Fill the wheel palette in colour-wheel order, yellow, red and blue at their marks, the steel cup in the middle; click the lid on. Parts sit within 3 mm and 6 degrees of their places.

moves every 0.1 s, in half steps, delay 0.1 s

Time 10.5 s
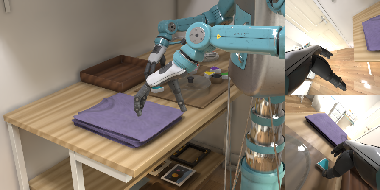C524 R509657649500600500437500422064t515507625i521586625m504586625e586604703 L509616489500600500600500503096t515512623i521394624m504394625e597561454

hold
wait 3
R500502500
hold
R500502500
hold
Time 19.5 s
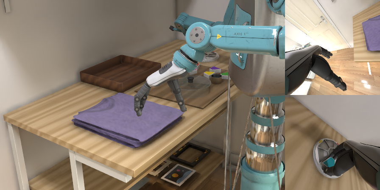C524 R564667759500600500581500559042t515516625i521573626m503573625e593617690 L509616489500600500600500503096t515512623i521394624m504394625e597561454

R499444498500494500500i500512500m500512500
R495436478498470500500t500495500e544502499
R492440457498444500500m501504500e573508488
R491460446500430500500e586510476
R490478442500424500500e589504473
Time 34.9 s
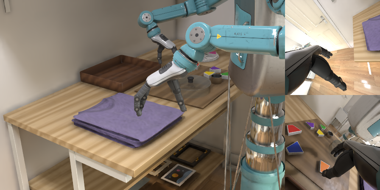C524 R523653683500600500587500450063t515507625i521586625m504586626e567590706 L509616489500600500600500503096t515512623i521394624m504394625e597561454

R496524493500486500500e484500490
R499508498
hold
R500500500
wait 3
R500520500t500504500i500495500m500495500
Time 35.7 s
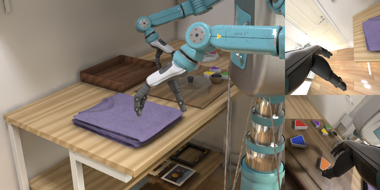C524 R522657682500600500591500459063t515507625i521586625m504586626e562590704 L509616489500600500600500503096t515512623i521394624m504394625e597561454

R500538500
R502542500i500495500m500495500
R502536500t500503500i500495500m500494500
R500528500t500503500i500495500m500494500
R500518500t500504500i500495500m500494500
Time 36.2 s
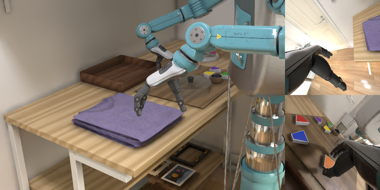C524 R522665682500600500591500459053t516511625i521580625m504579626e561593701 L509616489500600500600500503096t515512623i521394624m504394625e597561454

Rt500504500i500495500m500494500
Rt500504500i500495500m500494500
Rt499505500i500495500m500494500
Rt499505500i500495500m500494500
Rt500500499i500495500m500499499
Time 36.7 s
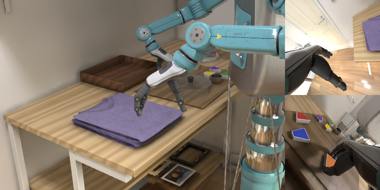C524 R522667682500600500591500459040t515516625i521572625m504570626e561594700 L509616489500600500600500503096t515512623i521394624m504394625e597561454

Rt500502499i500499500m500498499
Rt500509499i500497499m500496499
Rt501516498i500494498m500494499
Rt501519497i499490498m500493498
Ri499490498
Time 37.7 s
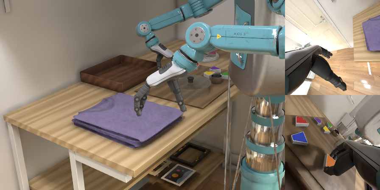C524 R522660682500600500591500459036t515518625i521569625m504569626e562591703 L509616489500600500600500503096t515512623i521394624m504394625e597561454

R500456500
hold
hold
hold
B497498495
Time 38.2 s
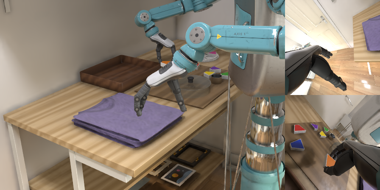C524 R522650682500600500591500459036t515518625i521569625m504569626e563587706 L509616489500600500600500503096t515512623i521394624m504394625e597561454

B490493480
B482488463
B476484451
B474483450
B478485458
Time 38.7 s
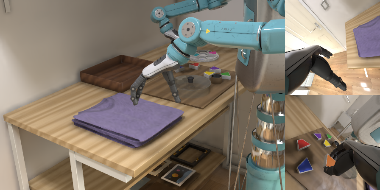C524 R542650698500600500585500448036t515518625i521569625m504569626e581587715 L506616508500600500600500491096t515512623i521394624m504394625e590561461

B487491475
B495496488
B493493483
Rt500518496i500490497m501493498 B486485466
B479479452
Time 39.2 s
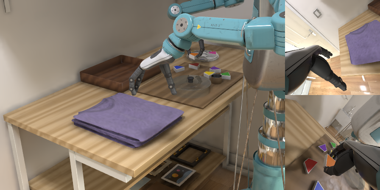C524 R559650709501600500580500440036t515518625i521569625m504569626e603587723 L504617524501600500598500481096t515512623i521394624m504394625e584561470

B477478450
B480481458
B488489474
hold
hold
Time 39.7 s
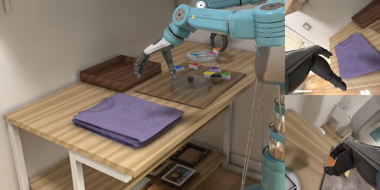C524 R589650726500600500570500429036t515518624i521569625m504569626e635587733 L507616551500600500594500467096t515512623i521394624m504394625e577561486

hold
hold
hold
hold
hold
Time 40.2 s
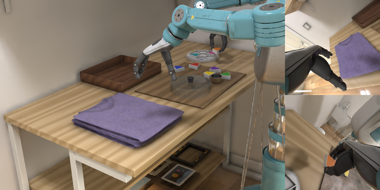C524 R588650726500600500570500429036t515518624i521569625m504569626e634587733 L507616550500600500594500467096t515512623i521394624m504394625e577561486

hold
hold
R500500508500518500500
R498500518500540500500
R495500528500558500500
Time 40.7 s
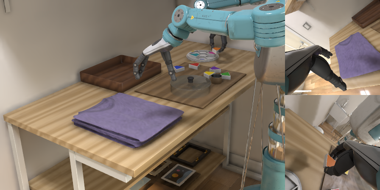C524 R588650727500600500563500423036t515518624i521569625m504569626e635587733 L507616550500600500594500467096t515512623i521394624m504394625e577561486

R494500533500572500500
R493500535500578500500
R495500538500578500500
R495500538500578502500
R495500538500580502500
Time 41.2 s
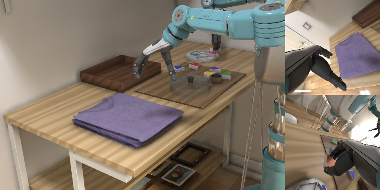C524 R586650736501600500500500400036t515518624i521569625m504569626e643585735 L507616550500600500594500467096t515512623i521394624m504394625e577561486

R495500536500580500500
R495498536502578500500e553470509
R493498535502578500500e551464509
R493500535500580502500e548464508
R495500536500580502500
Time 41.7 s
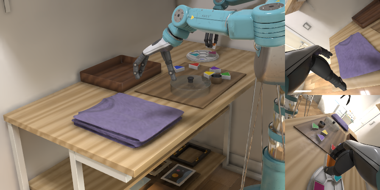C524 R584650746501600500432500427036t515518624i521569625m504569626e656579738 L507616550500600500594500467096t515512623i521394624m504394625e577561486

R495500538502578500500
R493500535502578500500
R494500533500578502500
R497500530500570502500
R498502526500560500500
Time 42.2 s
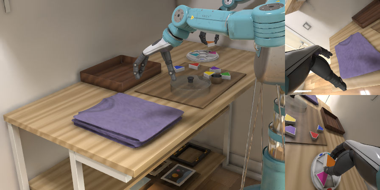C524 R582650756500600500400500491036t515518624i521569625m504569626e665569739 L507616550500600500594500467096t515512623i521394624m504394625e577561486

R494500523500556500500
R494498525500556500500
R494500525500558500500e505516495
R495502528500562500500e502534492
R496502534502572500500t502518497
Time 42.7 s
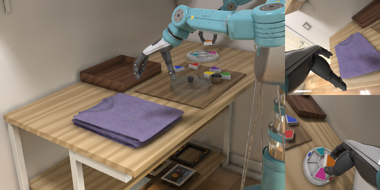C524 R581650762501600499410501543036t515518624i521569625m504569626e666568739 L507616550500600500594500467096t515512623i521394624m504394625e577561486

R493500537502578500500
R492502539502582500500
R494504540502582500500
R495506538500580500500
R493512535500580500500
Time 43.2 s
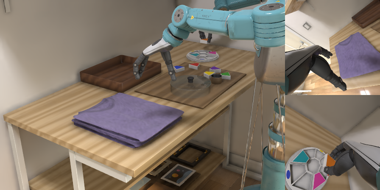C524 R579651773499600500461500592036t515518624i521569625m504569626e661583736 L507616550500600500594500467096t515512623i521394624m504394625e577561486

R494520533500580498500
R493530527500566498500
R494546515500540498500
R499546506500518498500
R500528500
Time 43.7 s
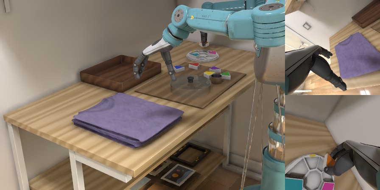C524 R578659780500600500515500599036t515518624i521569625m504569626e642596729 L507616550500600500594500467096t515512623i521394624m504394625e577561486

R500512500
hold
hold
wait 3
R498500500502500500500
R496500499504498501500
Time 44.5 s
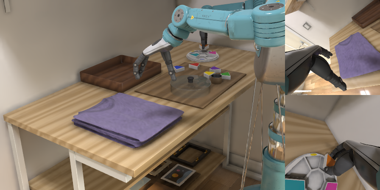C524 R578662780500600500516500599036t515518624i521569625m504569626e640598727 L507616550500600500594500467096t515512623i521394624m504394625e577561486

R494502499504498499500
R496506501507498498500
R498510501511498499500
R498510500511498499500
R499510498509500498500
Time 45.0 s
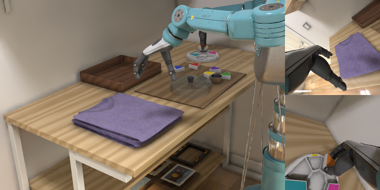C524 R577663780501600506514494599036t515518624i521569625m504569626e640599726 L507616550500600500594500467096t515512623i521394624m504394625e577561486

R500512498
R501510496
R500508494
R500506494498500501500
R500506498496500501500
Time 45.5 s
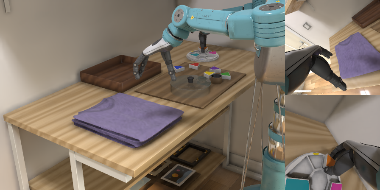C524 R577665779501600510514490598036t515518624i521569625m504569626e639601725 L507616550500600500594500467096t515512623i521394624m504394625e577561486

R500506502491500502500
R501508504487500503500
R501506504487500503500
hold
R500500502498500500500
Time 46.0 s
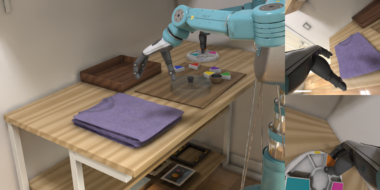C524 R577667779500600501515499599035t516518625i521569625m504569626e639600725 L507616550500600500594500467096t515512623i521394624m504394625e577561486

hold
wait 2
Rt500514497i500492498m500494498
Rt500505499i500497499m500498499
R500498500t500499500i500501500m500501500
Rt500499500
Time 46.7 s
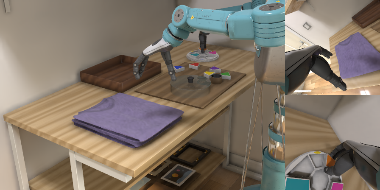C524 R577667779500600500515500599037t515517624i521569625m504569626e638600725 L507616550500600500594500467096t515512623i521394624m504394625e577561486

R500494500t500499500i500502500m500502500
R500488500t500498500i500502500m500502500
R500466500t500496500i500506500m500506500e513484516
R498444493500498500500t500491500i500511500m500513500
R479432468500488500500t500491500i500513500m500514499
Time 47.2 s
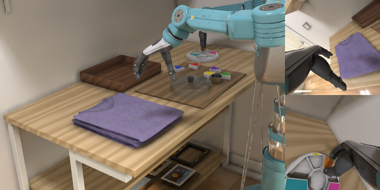C524 R577662779500600501514499599046t515513625i521575625m504574626e640598727 L507616550500600500594500467096t515512623i521394624m504394625e577561486

R462434437500480500500t500495500
R448458413498472500500
R439482400498466500500m500501500
R434496395498464500500
R434500395500464500500e471516482
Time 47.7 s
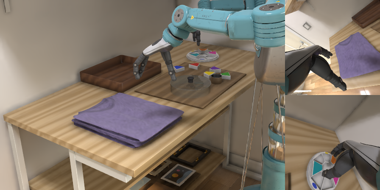C524 R564650759500600500491500600064t515507624i521586625m504587625e641597728 L507616550500600500594500467096t515512623i521394624m504394625e577561486

R436500393500464500500e466514481
R436500393498464500500e463518476
R436500395498464500500e457520473
R436502395500464500500e454518470
R436506395500466502500e453516467
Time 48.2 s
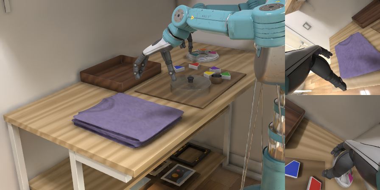C524 R547650730500600500458500591064t515507625i521586625m504586625e632602722 L507616550500600500594500467096t515512623i521394624m504394625e577561486

R440514402500468502500
R459528432498476500500
R478538464498488500500
R493528486
R499510496500498502500
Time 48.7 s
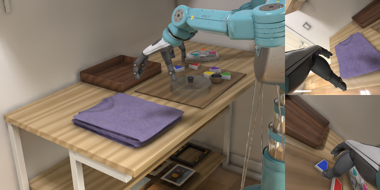C524 R536656711500600500440500580064t515507625i521586625m504586625e622606713 L507616550500600500594500467096t515512623i521394624m504394625e577561486

hold
R501500502500500500500
hold
hold
hold
R500520502t500505500i500494500m500495500
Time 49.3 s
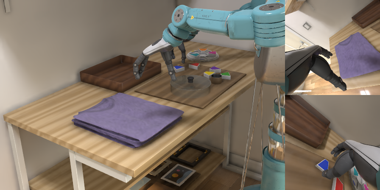C524 R537657711500600500440500580064t515507625i521586625m504586625e622607713 L507616550500600500594500467096t515512623i521394624m504394625e577561486

R499538504500502500500
R500542502i500495500m500495500
R500538500t500504500i500495500m500495500
R500528500t500504500i500495500m500495500
R500516500t500504500i500495500m500495500
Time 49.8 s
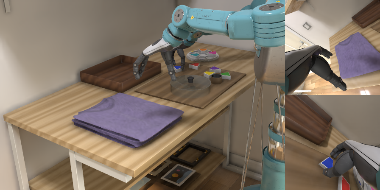C524 R536666712500600500440500580051t515513625i521578625m504579625e622609711 L507616550500600500594500467096t515512623i521394624m504394625e577561486

R500506500t500504500i500495500m500495500
Rt500504500i500496500m500495500
R500500500t500504500i500496500m500495500
Rt500505500i500496500m500495500
Rt499500500i500495500m500495500
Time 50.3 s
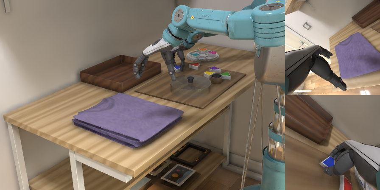C524 R536667712500600500440500580039t515518625i521572625m504572625e622609710 L507616550500600500594500467096t515512623i521394624m504394625e577561486

Rt500504500i500499500m500499500
Rt500511498i500496499m500499499
Rt501518496i500493498m500497498
Ri499491497m500495498
Rt501516497i499488497m500493498
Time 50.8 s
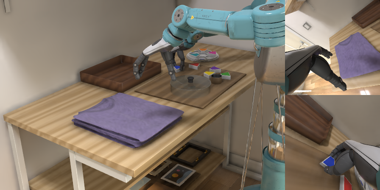C524 R536667712500600500440500580036t515520624i521571625m504572625e622609710 L507616550500600500594500467096t515512623i521394624m504394625e577561486

R500496500
R500474500i500489498
R503448505500502500500
R517430521500512500500e509478529
R537426542500522500500
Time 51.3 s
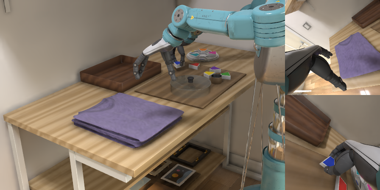C524 R537660712500600500442500581036t515520624i521570625m504571625e623608711 L507616550500600500594500467096t515512623i521394624m504394625e577561486

R556446564500534500500
R569474579500544500500
R575492587500550498500
R576498589500550498500e541488525
R577502587500548498500e539486524
